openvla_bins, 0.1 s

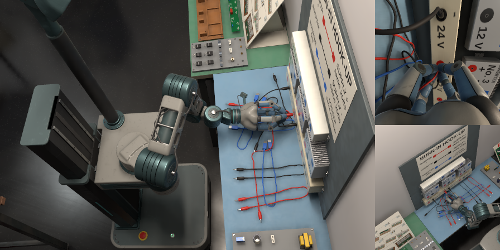R 357 -36 1440, 100 -2 2, 3 28 -96, 3, tips 0 -10 159, 13 0 158, 0 12 158, -13 0 159. Base. Camera 1377, -16 -47 -87

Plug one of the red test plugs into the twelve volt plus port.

128 128 128 128 128 128 0 128 126 128 127 128 128 128 130 128 129 128 128 128 128 128
